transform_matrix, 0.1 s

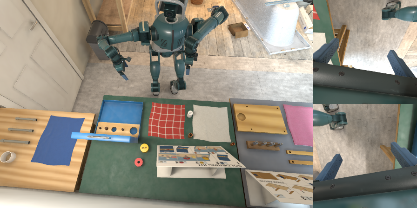R 383 -366 988, -1 26 -97, 100 2 0, 110. L 436 71 1070, -7 12 -99, -95 30 10, 110. Base. Camera 1119 -199 1899, -45 3 -89, 9 100 -1
right matrix: -0.014 1.000 -0.006 0.383 0.966 0.016 0.258 -0.366 0.258 -0.002 -0.966 0.988; gripper: 0.110
left matrix: -0.314 -0.947 -0.069 0.436 -0.945 0.305 0.120 0.071 -0.093 0.103 -0.990 1.070; gripper: 0.110
base: 0.000 0.000 0.000

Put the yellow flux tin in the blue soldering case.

left matrix: -0.073 -0.997 -0.022 0.435 -0.990 0.070 0.122 0.085 -0.120 0.030 -0.992 1.051
